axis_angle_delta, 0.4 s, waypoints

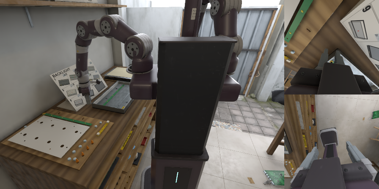R 334 -103 267, 0 0 -100, 0 -100 0, 94. L 231 567 80, 1 -1 -100, 95 32 1, 25. Base. Camera -628 131 637, 87 6 -50, 6 -100 -1

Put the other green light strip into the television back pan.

right position: 0.0 0.0 0.0; rotation: 0.33 -0.94 0.09 0.1
left position: -11.2 6.3 -0.4; rotation: 0.02 0.01 -1.00 27.3
base: 0.0 0.0 0.0
